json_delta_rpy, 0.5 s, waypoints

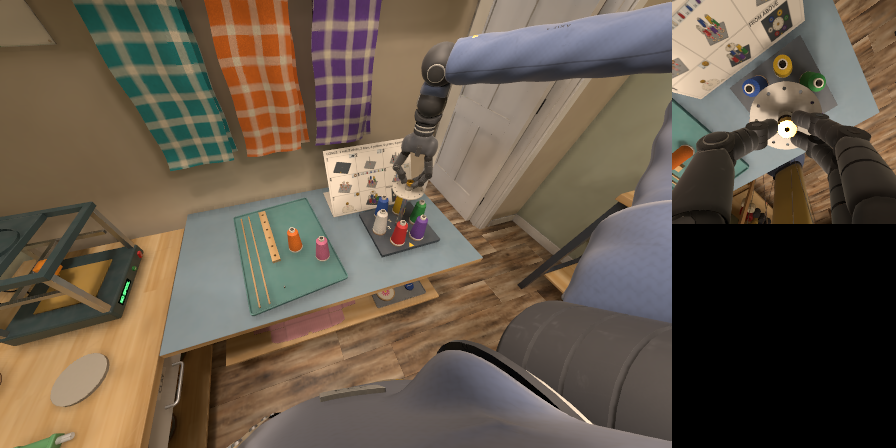R 691 -500 267, 0 0 -100, -61 -79 0, 15, tips 0 -18 176, 15 18 177, -15 20 177. Base. Camera 132 -34 759, 65 -21 -73, -31 -95 0

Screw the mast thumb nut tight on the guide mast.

{"arm": {"position": {"x": 0.7, "y": -2.3, "z": 0.3}, "rotation": {"roll": 0.0, "pitch": 0.1, "yaw": -56.2}, "grip": 0.00, "thumb": {"thumb_x": 0.0, "thumb_y": 6.2, "thumb_z": -1.8}, "index": {"index_x": 0.0, "index_y": -4.9, "index_z": -0.8}, "middle": {"middle_x": 0.0, "middle_y": -6.1, "middle_z": -0.8}}}
